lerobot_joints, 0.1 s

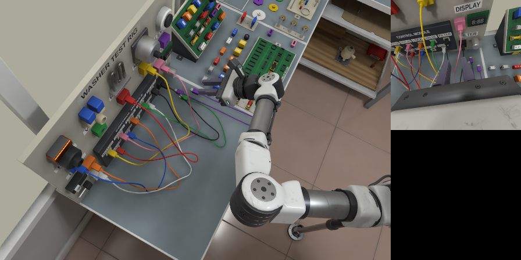R joints -50 99 105 119 -34 -81 76, 825 14 214, 76 31 -58, 38 -93 0, 26. Torso joints 684. Camera 544 465 1095, 21 -34 -92, -72 -69 9
{"j1.pos": -49.8, "j2.pos": 98.6, "j3.pos": 104.9, "j4.pos": 119.3, "j5.pos": -34.4, "j6.pos": -80.7, "j7.pos": 75.8, "grip.pos": 23, "t1.pos": 683.9}

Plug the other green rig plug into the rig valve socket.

{"j1.pos": -41.6, "j2.pos": 95.4, "j3.pos": 106.0, "j4.pos": 117.6, "j5.pos": -33.9, "j6.pos": -88.6, "j7.pos": 70.7, "grip.pos": 23, "t1.pos": 683.8}
